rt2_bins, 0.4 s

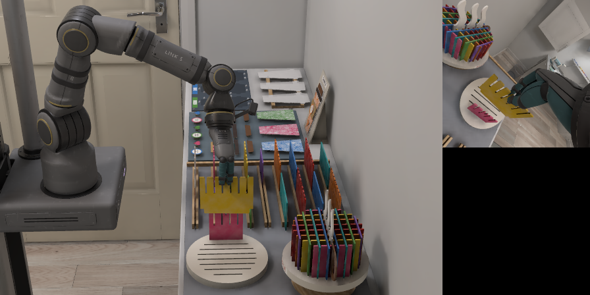R 436 -179 1002, 0 0 -100, 0 -100 0, 0, tips 13 33 105, 18 44 104, 3 43 104. Base. Camera 390 -1490 1811, 2 87 -49, 100 -3 0

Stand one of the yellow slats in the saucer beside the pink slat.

0 128 127 103 140 130 138 255 128 128 128 128 128 128 128 128 128 128 128 128
